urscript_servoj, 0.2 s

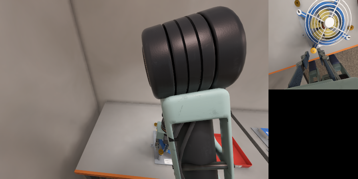R joints -49 21 -49 140 34 30 156, 332 22 952, 0 0 -100, -7 -100 0, 37. Torso joints 421. Base. Camera 6 144 1574, 81 9 -58, 11 -99 0
servoj([-0.8603, 0.3750, -0.8561, 2.4497, 0.5933, 0.5158, 2.7174])
rq_move(186)
set_torso([0.421])
set_base([0.000, 0.000, 0.0000])

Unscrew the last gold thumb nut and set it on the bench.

servoj([-0.9022, 0.4785, -0.9129, 2.4524, 0.7987, 0.5335, 2.8163])
